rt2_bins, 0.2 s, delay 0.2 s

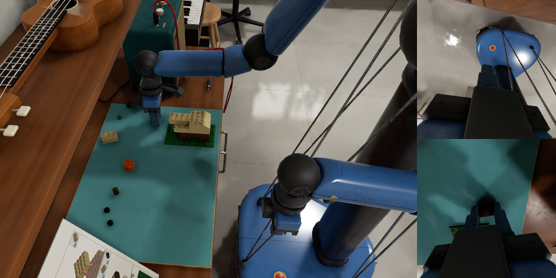R 558 -190 729, 1 0 -100, 8 -100 0, 30. L 190 214 807, 0 0 -100, 1 -100 0, 0. Base. Camera 331 558 1510, 4 -65 -76, -100 -8 1

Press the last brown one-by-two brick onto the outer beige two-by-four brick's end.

0 128 129 148 128 128 128 203 128 128 128 128 128 128 254 128 128 128
